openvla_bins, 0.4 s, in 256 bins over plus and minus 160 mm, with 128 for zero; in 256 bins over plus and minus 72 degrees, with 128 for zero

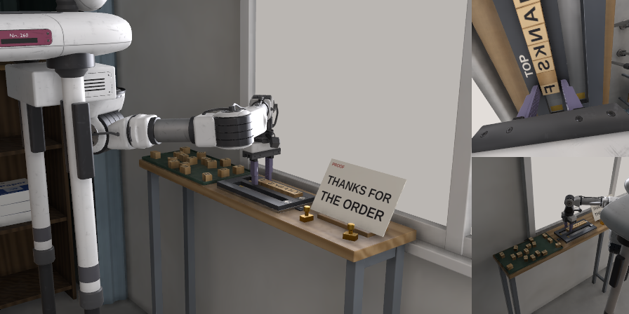R 78 66 1852, 0 97 25, -80 16 -58, 42. Base. Camera 564, 0 -97 -25

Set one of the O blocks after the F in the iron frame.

114 108 136 128 113 124 97 128 128 128
